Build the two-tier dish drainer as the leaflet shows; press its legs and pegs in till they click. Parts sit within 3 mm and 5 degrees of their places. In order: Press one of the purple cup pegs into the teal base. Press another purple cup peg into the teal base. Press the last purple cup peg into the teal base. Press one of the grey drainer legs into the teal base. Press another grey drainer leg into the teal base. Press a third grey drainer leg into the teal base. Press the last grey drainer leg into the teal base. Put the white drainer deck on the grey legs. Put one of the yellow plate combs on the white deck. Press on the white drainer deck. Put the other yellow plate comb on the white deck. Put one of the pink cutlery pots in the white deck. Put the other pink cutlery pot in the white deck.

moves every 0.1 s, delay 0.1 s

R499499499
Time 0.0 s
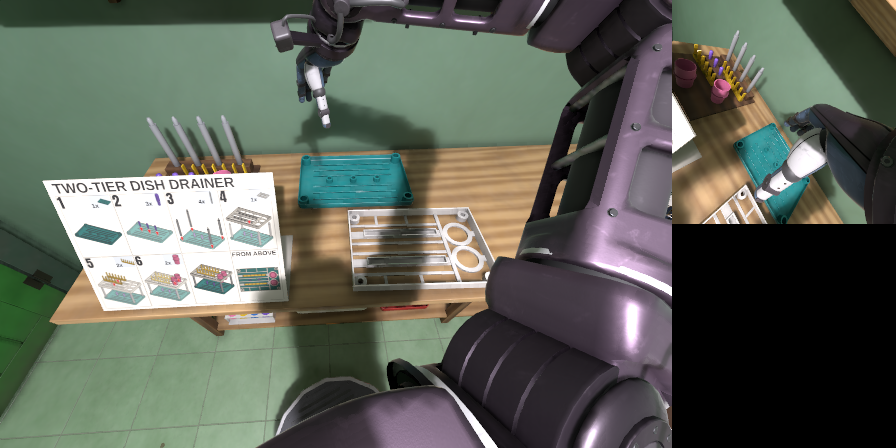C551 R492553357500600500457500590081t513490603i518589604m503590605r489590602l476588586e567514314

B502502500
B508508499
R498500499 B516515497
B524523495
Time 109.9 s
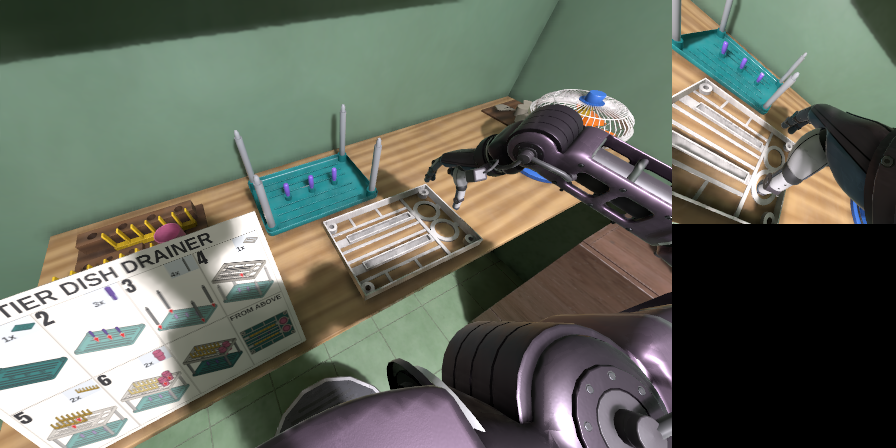C551 R558590344500600500464500593076t513495604i520583606m505583605r492534555l482532550e610558273

hold
hold
hold
Ri500501500
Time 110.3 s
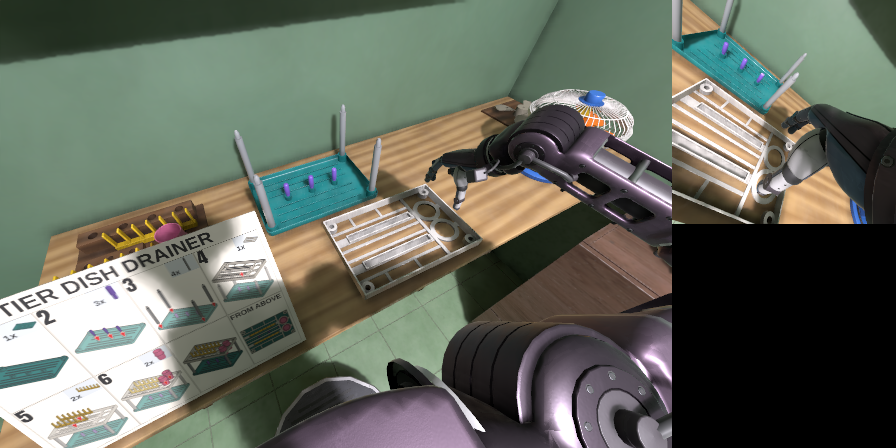C551 R558590345499600500464500593076t513495604i520583606m505583605r492534555l482532550e610558274

Rt500498500i499502500m500501500r499499505l501500501
Rt500496499i498504499m499503500r499502524l501498513
Rt500495499i498504499m498505500r497525543l499511534
Rm498505500r497549540l495540538
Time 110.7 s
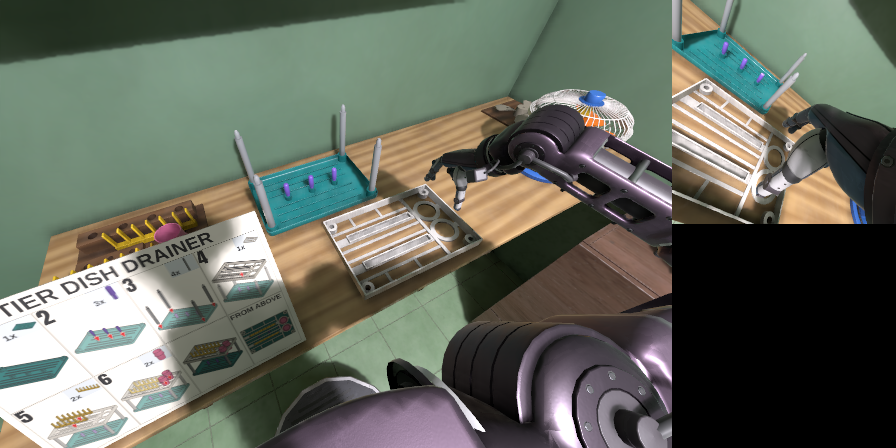C551 R558590345499600500464500593081t512492604i519586605m505585606r492533571l483530559e610558274

Rr498548522l492555521
Rr501529505l496540502
Rr501515498l499520494
Rt500501500i500499500m500499499r501506498l501505497
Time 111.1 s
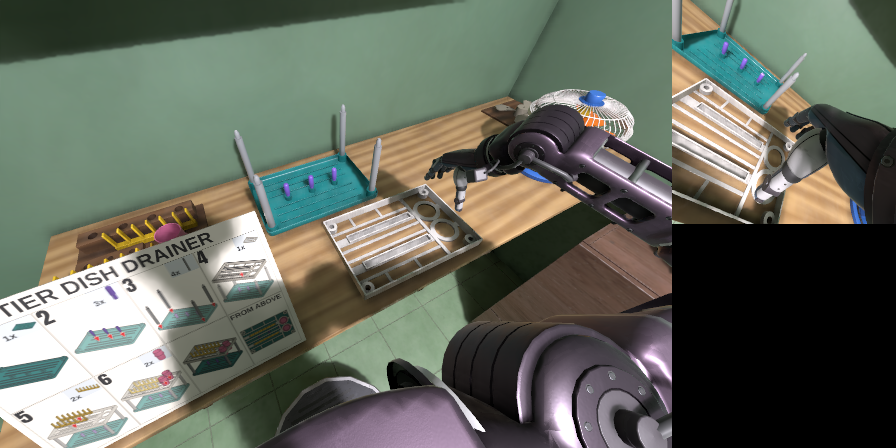C551 R558590345499600500464500593081t512490603i518589604m503589606r489584604l476582589e610558274

R498496500t500504501i500495501m500495500r500499499l500502499
R496491501t500505501
R490488506t500507502m500499501
R482489511500499500500t500502500m500498500
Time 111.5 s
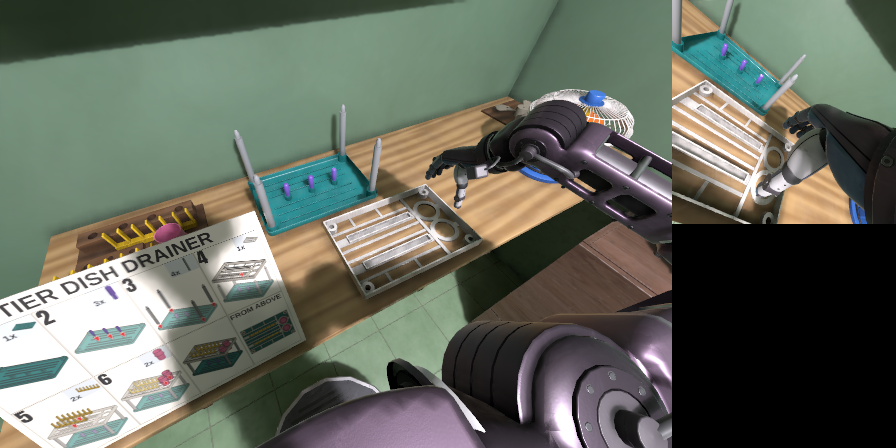C551 R556587345499600500464500593077t513495605i518584605m503585606r490585602l477583588e609558276

R475498515
R473510516500498500500
R475527514500498500500t500499500
R480541511500498500500
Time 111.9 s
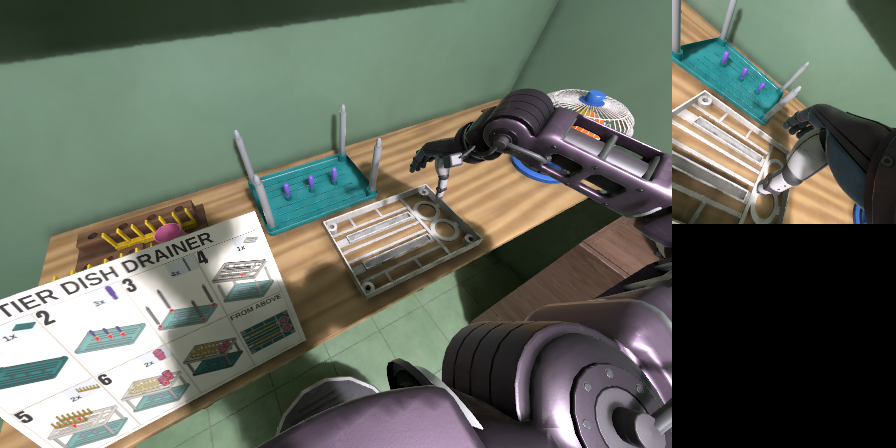C551 R548589351499600500462500593076t513495604i518584605m503584605r490584602l477583588e607555283

R486551505500497500500
R493557501501497500500
R499558498501497500500
R503556497501497500500
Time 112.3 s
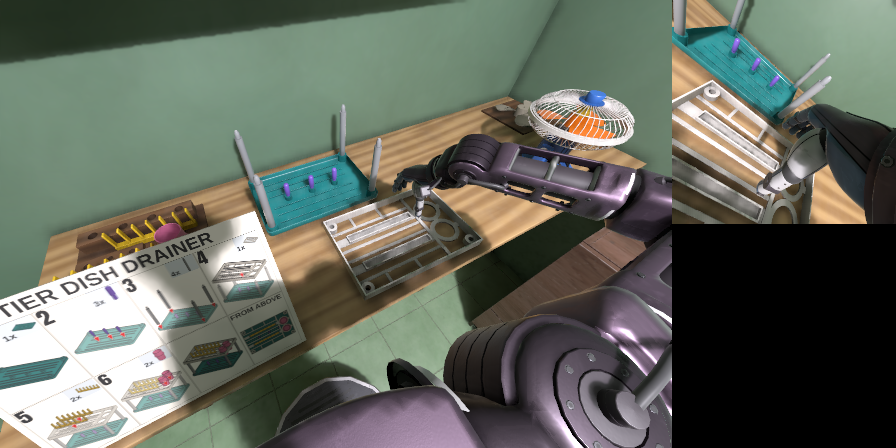C551 R544611353500600500459500591076t513495604i518584605m503584605r490584602l477583588e604554289

R503549497
R502541497500499500500
R501530498
R500520498500499500500
